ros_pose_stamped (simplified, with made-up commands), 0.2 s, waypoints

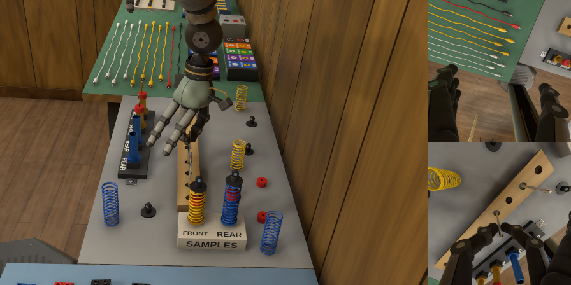R 527 -199 911, -8 -5 -100, -81 -58 9, 2, tips 0 -11 145, 23 102 129, 0 9 147, -23 102 129. L 445 276 1079, 0 0 -100, 0 -100 0, 126, tips 0 76 145, 23 -74 147, 0 -74 147, -23 -74 147. Base. Camera 312 -1001 1451, 27 79 -55, 96 -27 8
right_pose: {position: {x: 0.5267, y: -0.1995, z: 0.9111}, orientation: {x: 0.890, y: -0.454, z: -0.024, w: 0.040}}
right_gripper: {position: 0.0022}
right_thumb: {thumb_x: 0.0000, thumb_y: -0.0109, thumb_z: 0.1453}
right_index: {index_x: 0.0230, index_y: 0.1023, index_z: 0.1292}
right_middle: {middle_x: 0.0000, middle_y: 0.0090, middle_z: 0.1474}
right_ring: {ring_x: -0.0230, ring_y: 0.1024, ring_z: 0.1291}
left_pose: {position: {x: 0.4453, y: 0.2756, z: 1.0793}, orientation: {x: 1.000, y: 0.001, z: -0.002, w: 0.001}}
left_gripper: {position: 0.1261}
left_thumb: {thumb_x: 0.0000, thumb_y: 0.0757, thumb_z: 0.1449}
left_index: {index_x: 0.0230, index_y: -0.0740, index_z: 0.1465}
left_middle: {middle_x: 0.0000, middle_y: -0.0740, middle_z: 0.1466}
left_ring: {ring_x: -0.0230, ring_y: -0.0740, ring_z: 0.1465}
base: {forward: 0.0000, left: 0.0000, turn_left: 0.000}

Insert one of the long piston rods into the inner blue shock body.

right_pose: {position: {x: 0.5265, y: -0.1995, z: 0.9117}, orientation: {x: 0.890, y: -0.455, z: -0.024, w: 0.039}}
right_gripper: {position: 0.0000}
right_thumb: {thumb_x: 0.0000, thumb_y: -0.0081, thumb_z: 0.1432}
right_index: {index_x: 0.0230, index_y: 0.0988, index_z: 0.1322}
right_middle: {middle_x: 0.0000, middle_y: 0.0036, middle_z: 0.1444}
right_ring: {ring_x: -0.0230, ring_y: 0.0988, ring_z: 0.1321}
left_pose: {position: {x: 0.4454, y: 0.2754, z: 1.0793}, orientation: {x: 1.000, y: 0.001, z: -0.001, w: 0.001}}
base: {forward: 0.0001, left: 0.0000, turn_left: 0.000}
